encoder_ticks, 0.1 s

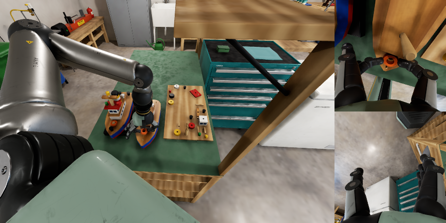R joints 1 130 10 126 -70 38 46, 379 -395 1134, 0 1 -100, 0 100 1, 126, tips 0 -75 145, 23 74 147, 0 74 147, -23 74 147. L joints 120 62 -134 132 -74 2 -73, 355 333 916, -9 7 -99, 67 -73 -11, 28, tips 0 24 129, 23 -87 141, 0 -21 131, -23 -78 145. Torso joints 741. Base. Head 33 48. Camera 119 43 1465, 56 36 -75, 54 -84 0
2055,3533,2158,3479,1253,2475,2572,126,0,-75,145,23,74,147,0,74,147,-23,74,147,3418,2754,521,3550,1203,2071,1215,28,0,24,129,23,-87,141,0,-21,131,-23,-78,145,741,0,0,2048,2421,2596

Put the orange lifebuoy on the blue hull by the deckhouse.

2057,3532,2158,3480,1252,2475,2573,126,0,-75,145,23,74,147,0,74,147,-23,74,147,3405,2746,520,3547,1210,2064,1219,13,0,19,126,23,-89,141,0,-11,126,-23,-78,145,741,0,0,2048,2421,2596
